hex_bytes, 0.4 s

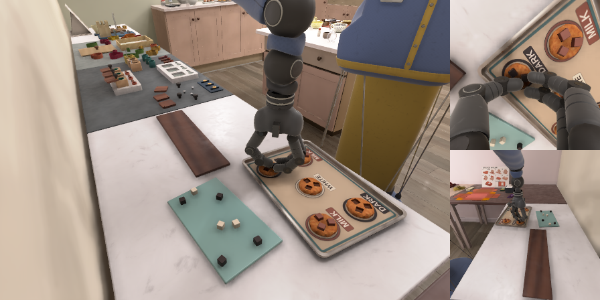R 111 418 505, 0 100 0, 96 0 -29, 4, tips 0 -15 159, 15 13 160, -15 9 159. Camera 1219, -3 58 82, 100 5 0

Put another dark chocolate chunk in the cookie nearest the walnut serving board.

800800800800800800ED88007B1810800873825800839802
